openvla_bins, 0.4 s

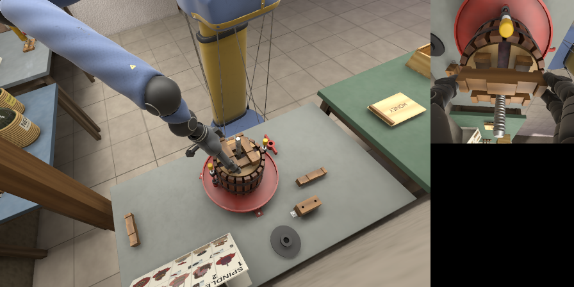R 43 33 740, 49 34 80, -40 -73 55, 134, tips 0 -80 178, 15 77 178, -15 77 179. Base. Camera 1631, -11 -56 -82

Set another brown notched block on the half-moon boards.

128 129 130 128 128 128 200 128 128 128 128 128 128 128 128 128 128 128 128
